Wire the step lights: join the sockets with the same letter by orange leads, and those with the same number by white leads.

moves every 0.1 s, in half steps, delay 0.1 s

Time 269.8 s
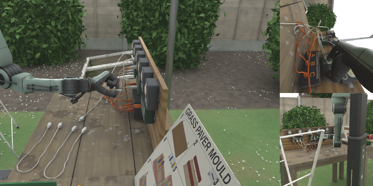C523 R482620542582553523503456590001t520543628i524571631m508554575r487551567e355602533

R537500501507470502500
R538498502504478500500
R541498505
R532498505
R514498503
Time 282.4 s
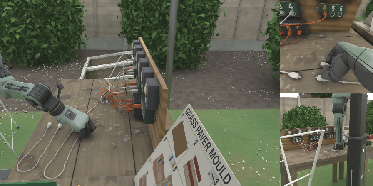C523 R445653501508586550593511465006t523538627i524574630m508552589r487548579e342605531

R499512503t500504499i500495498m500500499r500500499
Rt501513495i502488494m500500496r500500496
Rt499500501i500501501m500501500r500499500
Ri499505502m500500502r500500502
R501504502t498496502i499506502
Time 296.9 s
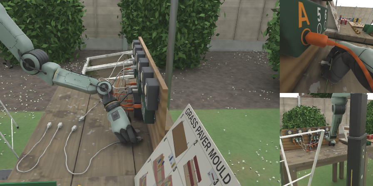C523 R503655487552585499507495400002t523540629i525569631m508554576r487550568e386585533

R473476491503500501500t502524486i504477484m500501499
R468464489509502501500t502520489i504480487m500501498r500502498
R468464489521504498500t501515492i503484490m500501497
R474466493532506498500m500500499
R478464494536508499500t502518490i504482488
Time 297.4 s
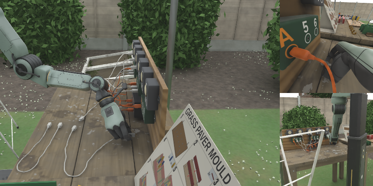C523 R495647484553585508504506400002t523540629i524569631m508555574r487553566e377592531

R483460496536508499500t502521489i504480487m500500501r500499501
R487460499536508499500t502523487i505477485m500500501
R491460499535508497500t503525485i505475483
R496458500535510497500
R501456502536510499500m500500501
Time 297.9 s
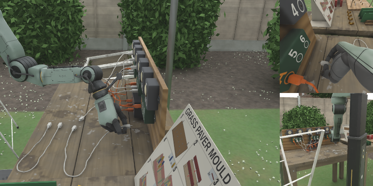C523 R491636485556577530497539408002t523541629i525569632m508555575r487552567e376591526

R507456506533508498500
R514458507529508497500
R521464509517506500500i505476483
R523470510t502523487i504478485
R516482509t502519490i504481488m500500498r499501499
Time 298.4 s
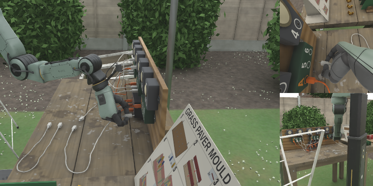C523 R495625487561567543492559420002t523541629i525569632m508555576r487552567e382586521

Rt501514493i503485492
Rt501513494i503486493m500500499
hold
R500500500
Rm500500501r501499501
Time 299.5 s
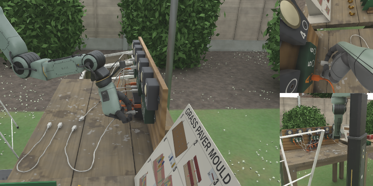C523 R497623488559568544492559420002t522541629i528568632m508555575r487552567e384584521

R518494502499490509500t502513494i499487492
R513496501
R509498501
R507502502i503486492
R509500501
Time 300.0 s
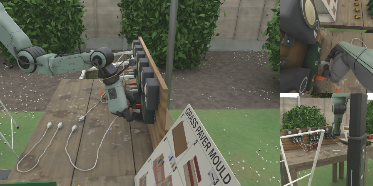C523 R501622489551571548495558419002t522540629i524569632m508555575r487552567e391578519

R509498501
R509498501t502515493i502485491
Rt502517491i502483489
R505498502t503520490i503480487
Rt504522488i504478485
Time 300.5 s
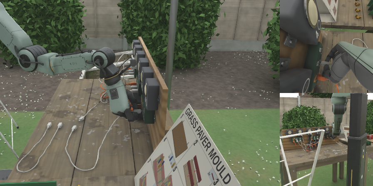C523 R503622489551571548494558419002t521540629i525569632m508555575r487552567e392576519

Rt505524487i503476484
Rt506526485i504474482
R501498504500498504500
R501496504499498509500
R503498503498498507500i505474481
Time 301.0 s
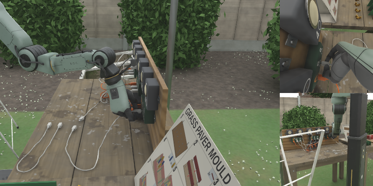C523 R503622489550572548494558419002t520541629i525569632m508555575r487552567e393575519

hold
R503498503
R506500504
hold
R506498504500500500500
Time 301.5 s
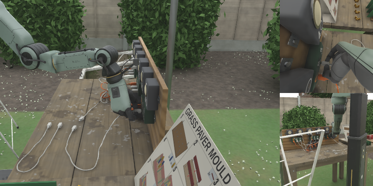C523 R503622489548574548493558419002t520541629i525569632m508555575r487552567e394574518

hold
hold
R508498503500498500500
R509498505499498503500
R510498505499498503500
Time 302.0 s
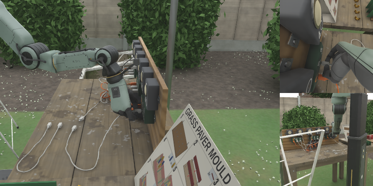C523 R503622489547574548492558419002t519541629i525569632m508555575r487552567e395573518

hold
R510498505
R513498506
hold
hold
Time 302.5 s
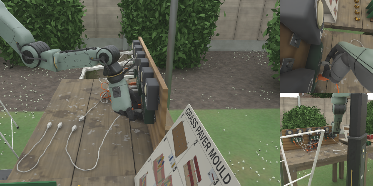C523 R504622489546575548492557419002t519541629i525569632m508555575r487552567e396572518

hold
hold
R503500503
R500500504
R497500503
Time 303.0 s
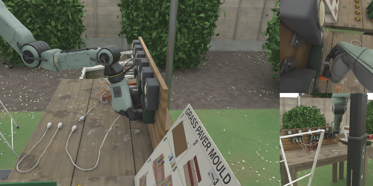C523 R504622489546575548492557418002t520541629i525569632m508555575r487552567e396572518

R494500502
hold
hold
hold
hold
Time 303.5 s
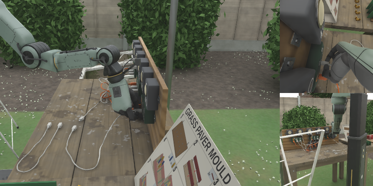C523 R503622489546575548492557418002t521541629i525569632m508555575r487552567e395572518

R501498502
R505498502
R508498503
R510498503
R505498502
R499498503
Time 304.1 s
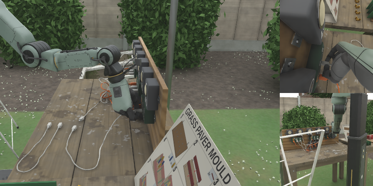C523 R504622489546575548492557418002t520541629i525569632m508555575r487552567e396572518

hold
hold
hold
hold
hold
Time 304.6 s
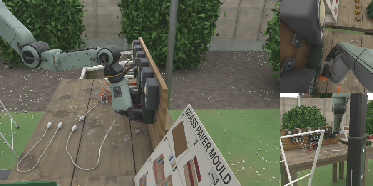C523 R504622489546575548492557418002t521541629i525569632m508555575r487552567e396572518

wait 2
Rt502518491i503482489
Rt501504498i501495498
Rt500499500i500501500
hold
Rt500499500i500501500
Rt500499500
Rt500496500i499503500
Rt501492500i499509498m500499505r500498505
Rt501491501i498512497m500499507r500498506
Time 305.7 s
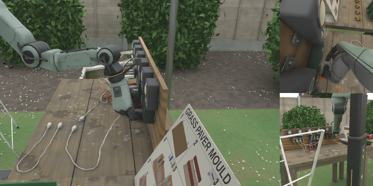C523 R504621490546575548492557418009t520536629i524574632m508554576r487551568e396572518

Rt502495500i499507498m500500507r500499508
Rt501499500i499502500m500500507r500499507
Rt501502499m500500506r500499506
R495500498i500499500m500499506r500499504
R485496495i500499500m500499504
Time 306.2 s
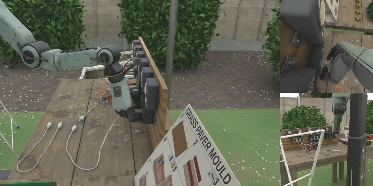C523 R504621489546575548492557418016t522532629i523581631m508553587r487549579e396572518

R474492493500498500500
R461488488500496500500
R451488485496490500500
R445488485490478497500
R441490487488470496500
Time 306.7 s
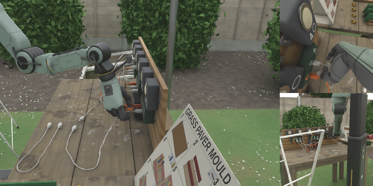C523 R492619486542576549500554416014t522533628i523580631m508552589r487548579e387580518

R440494489486466497500
R439498492486466497500
R440500496487466494500
R439504498486466493500
R439508503486466493500
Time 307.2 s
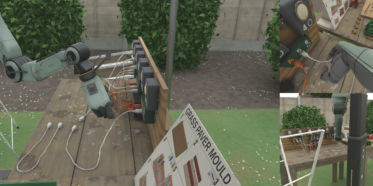C523 R475618484530582549530541414014t522533628i523580631m508552589r487548579e373591519

R439512505488468492500
R442514506490468491500
R443518508490468491500
R442520512490466491500
R443522514491466488500
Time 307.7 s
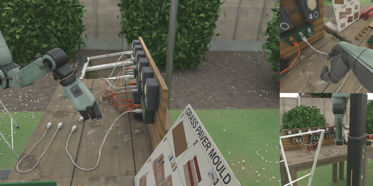C523 R460622486523585548556529422014t522533628i523580631m508552589r487548579e360598522

R445524513491468488500
R448528514491468488500
R450530515493466488500
R448532516495466487500
R450534515495468487500
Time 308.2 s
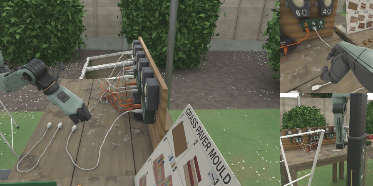C523 R445629490518586547581515443014t522533628i523580631m508552589r487548579e345604528

R455538516497468486500
R459542516497470486500
R465546514498476490500
R474544510500488496500
R485536506499496498500
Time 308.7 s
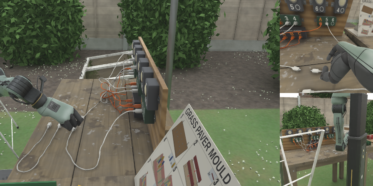C523 R433642494515586549594503466014t522533628i523580631m508552589r487548579e335607534

R494520502
hold
hold
hold
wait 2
R504512522500494496500
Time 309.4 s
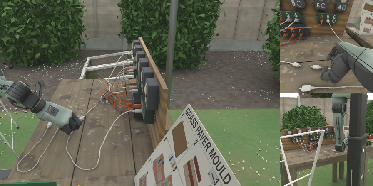C523 R432644494515586548594502466014t522533628i523580631m508552589r487548579e334607535

R508526542499488492500t500504499i501495498m500500499r500500499
R508532542498486490500t500500501i500498500m500500501r500500501
R508532531499488492500t500502499i500497499m500500499r500500501
R504530520500494496500t501508497i502492497m500500497r500500498
R502524510t500500499i500499500m500500501r499500500
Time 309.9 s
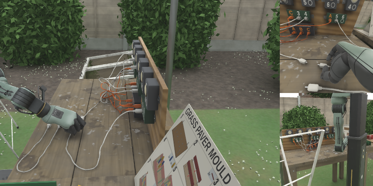C523 R434652504516586549597496476009t523536628i524576629m508552588r487548579e332607537

R500518504t500498501i500502501m500500501r500500501
R501512502m500500502r500500501
R500506500i499503501
hold
hold
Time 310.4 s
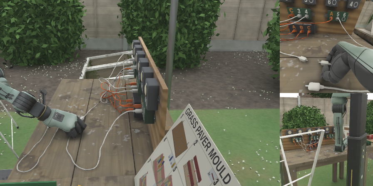C523 R434655504516586549597496476011t523535628i523578630m508552589r487548579e332607538

Rt498499502
Rt498501501i500498500
Rt499504501i501495500
hold
R501504502i501495500
Ri500495500
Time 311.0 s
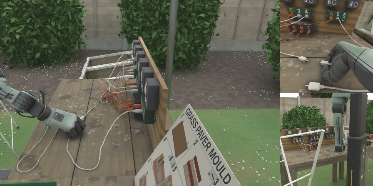C523 R434655504516586549597496476005t523538628i524574631m508552589r487548579e332607538

Ri500495500
Rt499502501i500499500
Rt499505498i501493497m500500499r500500499
Rt501515493i503484491m500500497r500500497
Rt502523487i505476485m500500496r500500496
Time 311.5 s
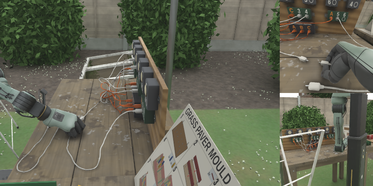C523 R434655504516586549597496476002t523540628i524570631m508552589r487548579e331607538

Rt502524486i505476484m500500496
Rt502525486m500500496r500500497
Ri505476484m500500496r500500497
Rm500500496r500500497
Rm500500496r500501497
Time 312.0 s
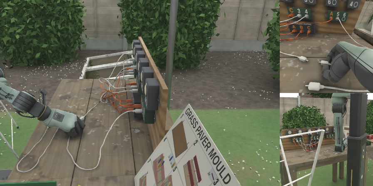C523 R434655504516586549597496476001t524540628i525569631m508552583r487549574e331607538

Rm500500496r500501497
hold
Rm500501497r500501497
hold
R501500502
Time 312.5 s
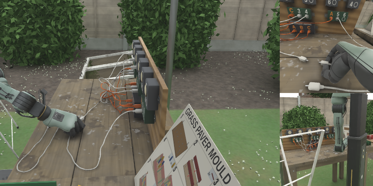C523 R434655504516586549597495476002t524540628i525569631m508553577r486550569e331607538

R501488502m500501499r500502499
R501472502
R503454503500506500500t501521488i504479486m500501499r500501498
R507442506502514499500t501517491i503483489m500501497r500501498
R513438512504524499500t500513493i502486492m500501498
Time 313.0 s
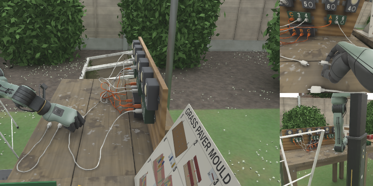C523 R435647505518585549596496472002t524540629i525569631m508554575r486552567e331608538

R520438518504532499500t501516492i503483490
R526440522503534497500t502519490i504481488m500499501r500500501
R529444525505536496500t503521488i505479486m500499502
R534448527505536496500t503524486i505477484r500499501
R538452530503536497500t503525485i505476483
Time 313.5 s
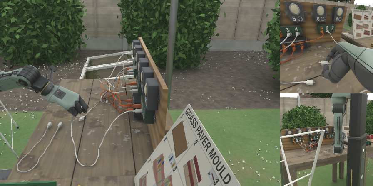C523 R443629511536583543581495441002t523540629i524569631m508554575r486552567e325608544

R540454531503534497500
R540456531505534496500
R544458530505536496500
R547460531503536497500
R547460533503536497500
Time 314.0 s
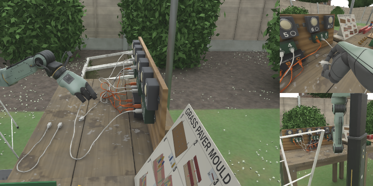C523 R455617519551581530556495418002t523541628i525569631m508554575r486552567e329608544

R549462530502536495500
R550466530502534495500
R553468531500534496500
R557470529500536496500
R558472527502536495500
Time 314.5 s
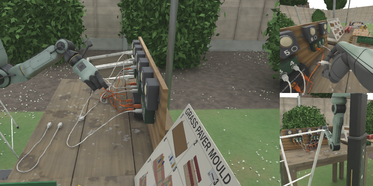C523 R470608526562578512525495403002t523541628i525569631m508554575r486552567e347605546

R558474527500534496500
R560478526501534497500
R563482523501532497500
R561486519499526498500
R552490512499514498500
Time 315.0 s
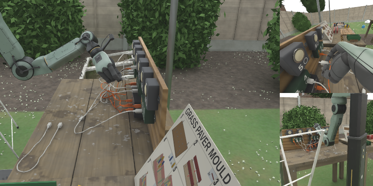C523 R486602531565575494497495400002t523541628i525569631m508554575r486552567e366598552

R539494506
R518498502t504524486
Rt503521488i504479486m500500499
Rt503517491i503483489m500501498r500501498
R500500500t502512494i502487492
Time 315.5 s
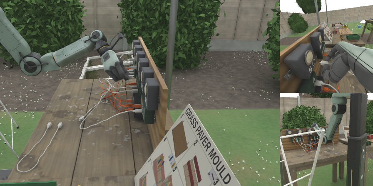C523 R492601533566575491493495400002t523540629i524569631m508554575r486552567e375594555

Ri503488493r500501499
Rm500499501r500500501
hold
hold
hold
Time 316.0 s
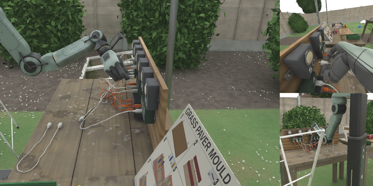C523 R493601533566575492493495400002t524540628i526569631m508554575r486552566e375594555

R509494501500496511500
R518490502498494522500
R520492503497494525500t501513494i501486492m500500501r500499501
R518496502497496520500t501512495i500488493
R513496501498498512500
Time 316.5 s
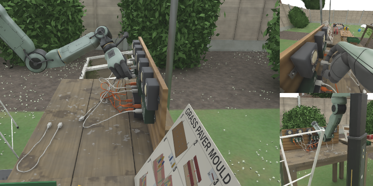C523 R496601533553584493498492400002t524540628i526569631m508554575r486552567e383588555

R509498501500498504500
R507500502
R509500501
R509500501
R509500501t502515493i503486492
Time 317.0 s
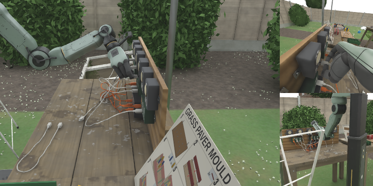C523 R498600533551586493499492400002t523540629i524569631m508554576r486552567e386586555

Rt503517491i504483490
Rt503520489i504481488
Rt504522488i505479487
Rt504525486i505477485
Rt504526485i505476484
R507500502500502500500
R508500503i505476483
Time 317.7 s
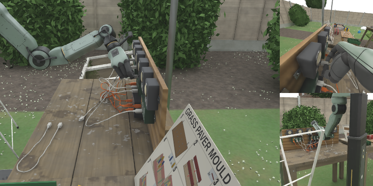C523 R498600533551586493499492400002t523540629i524569631m508554576r486552567e386586555

R510500505
R512500504
hold
R510500503
hold
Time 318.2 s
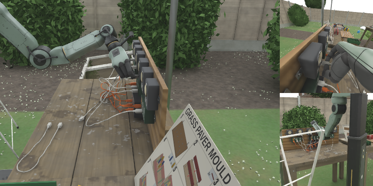C523 R499600533551585492498492400001t521541628i525569632m508554576r486552567e387585556

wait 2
R507502502
R508502503
hold
R508504503
R510504503
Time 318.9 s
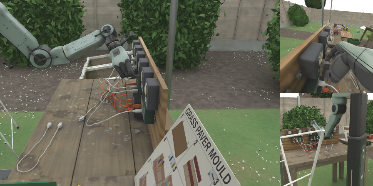C523 R500600533551585492498492400001t521541628i525569632m508554576r486552567e387585556

R510502505t507525486
hold
hold
hold
hold
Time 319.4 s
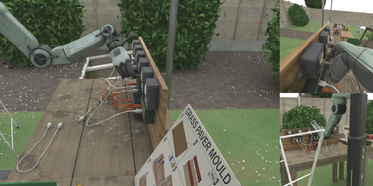C523 R500600534551585492498492400001t521541628i525569632m508554576r486552567e388584556

R505502502
R501502502
R496502501
R494502500
Rt507524486i505477484
Rt505520489i503481487m500500499r500501499
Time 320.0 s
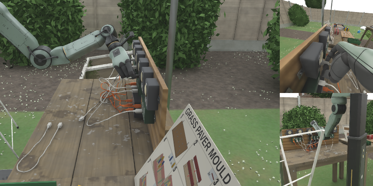C523 R500600534551585493498492400002t523541629i525569631m508554576r486552567e387585556

Rt505522488i504479486
Rt505524486i505477484
hold
Rm500500501
Rt502513494i502487493
Rt501500500i501500500m500500499
Rt500499500m500500499
Ri501501500
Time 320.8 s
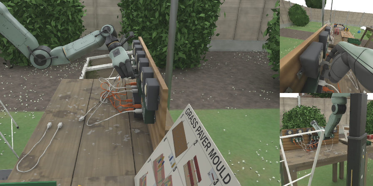C523 R499600534551586492499492400003t524540629i525569632m508554575r486552567e387585556

Rt500499500i499501500
Rt500499500
Rt500495500i499505499m500500501r500500501
Rt500491499i499511498m500499507r500498505
Rt499492500m500497509r500496508
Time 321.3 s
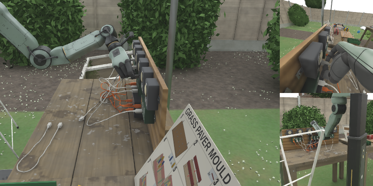C523 R499601534551586492498492400008t524536629i524573631m508554575r486552567e387585556

Rt499497500i499505500m500498509r500498506
Rt499502500m500500508r500499507
Rm500501506r500499506
R494498500
R484494498
